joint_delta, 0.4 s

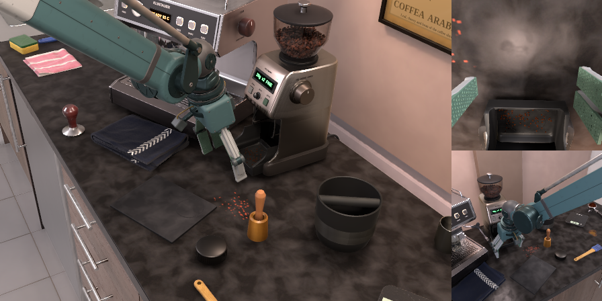R joints -29 39 130 -6 76 25, 885 442 36, 26 3 -96, -9 100 0, 134. Torso joints 176. Camera 419 -577 830, 34 75 -56, 92 -40 2

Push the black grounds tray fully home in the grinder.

R512493506503501489461
